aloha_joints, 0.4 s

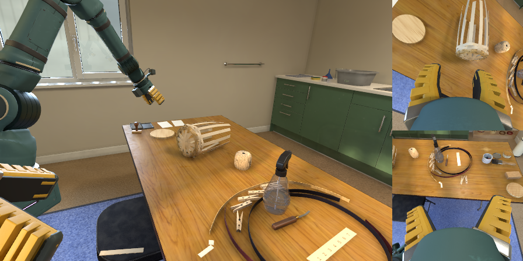R joints -21 15 -13 129 91 20 41, 516 -37 1082, 52 62 -60, 81 -57 11, 87. L joints 29 8 -57 114 65 24 111, 179 697 1018, 35 44 -83, 91 -38 18, 57. Torso joints 95. Camera 719 -152 1244, -35 87 -35, 93 38 2
[0.514, 0.133, -0.995, 1.995, 1.130, 0.420, 1.933, 0.66, -0.360, 0.267, -0.219, 2.244, 1.591, 0.343, 0.708, 1.00, 0.095]

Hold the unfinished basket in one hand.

[0.706, 0.487, -1.031, 1.758, 1.298, 0.537, 2.078, 0.64, -0.360, 0.266, -0.219, 2.244, 1.587, 0.343, 0.712, 1.00, 0.094]
